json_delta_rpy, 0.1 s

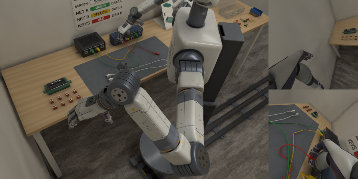R 427 -511 59, 3 4 -100, 77 64 5, 10, tips 15 33 125, 23 59 125, 7 58 125, -10 43 56, -22 42 51. L 396 483 479, 0 0 -100, -100 0 0, 96, tips 15 12 123, 21 -106 124, 4 -106 125, -13 -107 122, -28 -104 102. Base. Camera 243 875 1097, 4 -66 -75, -99 -10 4

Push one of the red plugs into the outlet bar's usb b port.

{"right": {"position": {"x": 0.4, "y": -3.7, "z": -1.5}, "grip": 0.00, "thumb": {"thumb_x": -1.7, "thumb_y": 0.0, "thumb_z": 0.0}}}
